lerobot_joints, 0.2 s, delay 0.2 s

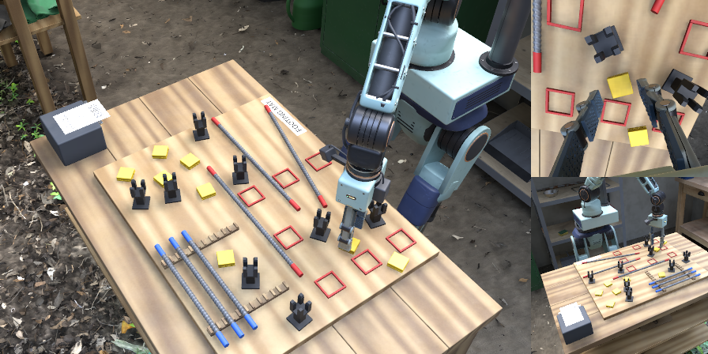R joints -31 37 1 104 -1 40 96, 452 253 923, 0 -1 -100, -90 -45 0, 52. Torso joints 406. Base. Camera 1027 765 1893, -39 -55 -73, -82 57 0
{"j1.pos": -30.5, "j2.pos": 36.6, "j3.pos": 0.8, "j4.pos": 103.6, "j5.pos": -1.4, "j6.pos": 40.0, "j7.pos": 95.8, "grip.pos": 38, "t1.pos": 406.1, "forward.pos": 0.0, "left.pos": 0.0, "turn_left.pos": 0.0}

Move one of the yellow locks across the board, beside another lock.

{"j1.pos": -30.4, "j2.pos": 36.9, "j3.pos": 0.9, "j4.pos": 103.9, "j5.pos": -1.3, "j6.pos": 39.1, "j7.pos": 95.6, "grip.pos": 38, "t1.pos": 406.2, "forward.pos": 0.0, "left.pos": 0.0, "turn_left.pos": 0.0}
